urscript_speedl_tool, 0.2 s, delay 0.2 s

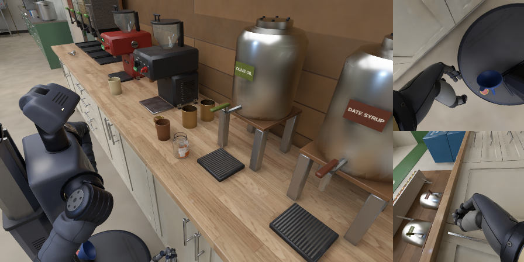R -97 774 414, 48 -68 55, 78 6 -62, 0, tips 14 41 123, 21 51 126, 4 50 125, -12 51 122, -28 53 109. L -579 1092 794, -51 74 -43, -62 -67 -41, 44, tips 15 -17 124, 23 -76 125, 6 -76 126, -10 -40 66, -21 -39 60. Camera 1557, 0 55 83, 100 0 0

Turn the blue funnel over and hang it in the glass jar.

speedl(in_tool([0.000, 0.000, 0.000, 0.00, 0.00, 0.00]), a=5) # right
rq_move(255) # right
set_thumb([0.000, 0.000, 0.000]) # right
set_index([0.000, 0.000, 0.000]) # right
set_middle([0.000, 0.000, 0.000]) # right
set_ring([0.000, 0.000, 0.000]) # right
set_little([0.000, 0.000, 0.000]) # right
speedl(in_tool([0.118, 0.025, 0.168, 0.31, -0.15, 0.53]), a=5) # left
rq_move(139) # left
set_thumb([0.000, 0.000, 0.000]) # left
set_index([0.000, 0.000, 0.000]) # left
set_middle([0.000, 0.000, 0.000]) # left
set_ring([0.000, 0.000, 0.000]) # left
set_little([0.000, 0.000, 0.000]) # left
